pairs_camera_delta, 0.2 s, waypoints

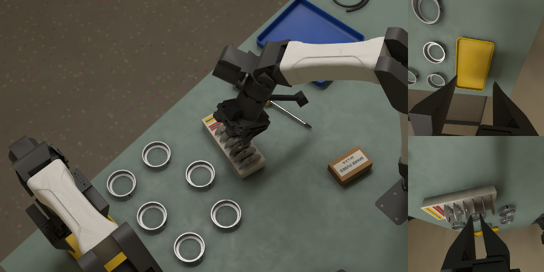R 87 3 1442, -34 68 65, 53 71 -47, 16. L -224 193 1317, 8 47 88, -76 60 -25, 75. Camera 1343, -8 -47 -88

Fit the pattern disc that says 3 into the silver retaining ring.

R: position x=+2 y=+5 z=+10 rotation rx=+0.0 ry=+0.8 rz=-0.1
